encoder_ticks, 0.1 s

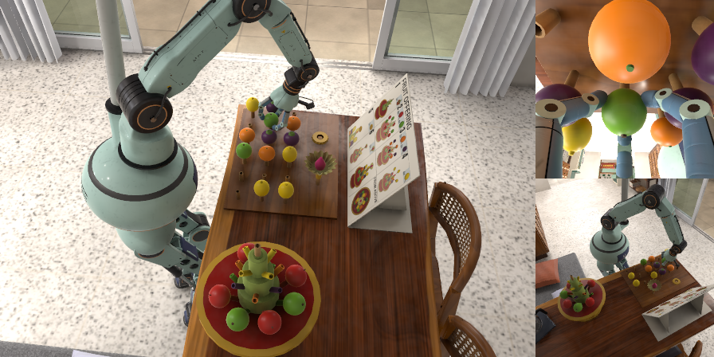R joints -10 41 104 15 49 141, 380 128 845, -36 15 -92, -75 -63 19, 43, tips 0 -30 146, 25 14 145, -26 15 145. Torso joints 291. Base. Camera -29 -1016 1997, 21 60 -77, 95 -32 1
1929,2512,3234,2215,2602,3654,43,0,-30,146,25,14,145,-26,15,145,291,0,0,2048

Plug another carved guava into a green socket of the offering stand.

1929,2488,3239,2210,2620,3661,28,0,-14,140,5,3,137,-6,4,137,291,0,0,2048
